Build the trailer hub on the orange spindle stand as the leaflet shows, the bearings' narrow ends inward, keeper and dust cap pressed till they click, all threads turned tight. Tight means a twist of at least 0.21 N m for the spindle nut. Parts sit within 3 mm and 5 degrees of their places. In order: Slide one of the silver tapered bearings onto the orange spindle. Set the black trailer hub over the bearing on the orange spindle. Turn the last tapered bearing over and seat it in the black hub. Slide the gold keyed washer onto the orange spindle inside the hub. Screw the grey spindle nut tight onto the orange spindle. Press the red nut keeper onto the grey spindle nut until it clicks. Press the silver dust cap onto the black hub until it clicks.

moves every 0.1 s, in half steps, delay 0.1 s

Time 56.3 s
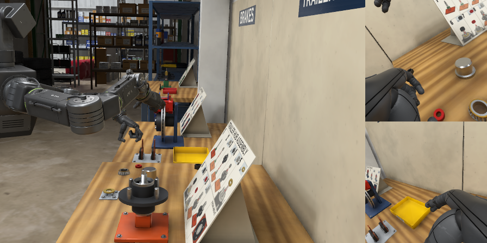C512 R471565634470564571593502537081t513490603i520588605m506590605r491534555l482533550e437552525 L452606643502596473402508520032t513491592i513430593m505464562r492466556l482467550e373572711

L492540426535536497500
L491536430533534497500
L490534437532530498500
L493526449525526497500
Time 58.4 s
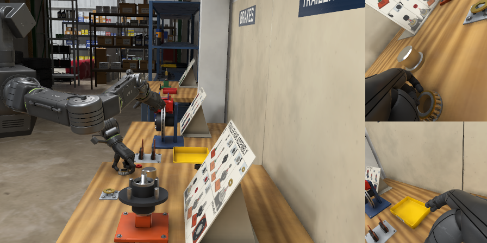C512 R471565634470564571593502537081t513490603i520588605m506590605r491534555l482533550e437552525 L448630625500600500412500548034t512493592i513429593m505464562r492466556l482467550e382577695

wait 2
L498504501
Lt501500501
R498498501 Lt501497499i501503499
Lt501495499i501505499
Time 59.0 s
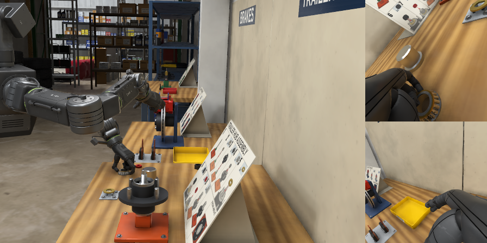C512 R470565634470564571593502537081t513490603i520588605m506590605r491534555l482533550e437552525 L448630625500600500412500548033t513492592i513429592m505464562r492466556l482467550e382578695

hold
Li500505500
Lt500494500i500505500
Lt501495500i499500500
Lt500496499i500503499r500500499l500500499
Lt500493498i501506498m500500498r500500498l500500498
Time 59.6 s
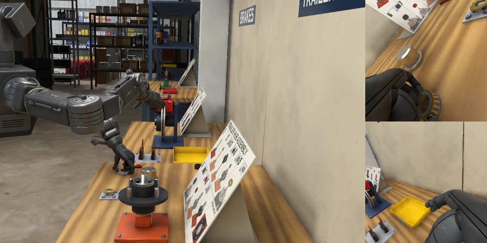C512 R470564634470564571593502537081t513490603i520588605m506590605r491534555l482533550e437552525 L448630625500600500412500548027t513487591i513433591m505464562r492466555l482467550e382578695

Lt500491498i501510497m500500497r500500497l501500498
Li501509498l501500498
Lm500500497r500500498l501500498
Lr500500498l500500498
Lm500500497r500500498l500500498
hold
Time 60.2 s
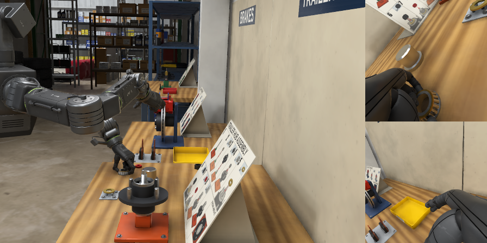C512 R471565634470564571593502537081t513490603i520588605m506590605r491534555l482533550e437552525 L448630625500600500412500548026t513487591i513434591m505464557r492467551l482467546e382578695

Lm500500497r500500498l500500498
Rt500502501i500497501m500497500
R498498501501500502500t500508501i500491501m500492500 L498492501e503490503
R499498498501500504500t500512501i500489500m500489500 L498480501m500499498r500499498l500499499
R501496497502500506500t500506502i500498500m500499500 L501456502494500496500
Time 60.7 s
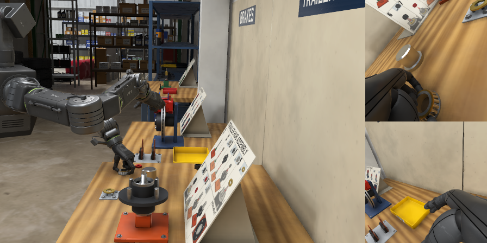C512 R471565634469564571593503537073t513495604i520579607m505582605r491534555l482533550e437552525 L448630625500600500412500548026t513487591i513434591m505463554r492466549l482467544e382577696

R500494496506500509500t500516503i500498500m500495500r500500499l500500499 L502432506489500494500
R500494494507500512500t500497500i500503499r500500501l500500501 L507420508480500487500
R501492493509500516500t500496498i500499499 L513416512468500480500r499499499l500499499
R504492490509500518500t500494498m500498500r500500501l500500501 L517420515462500476500
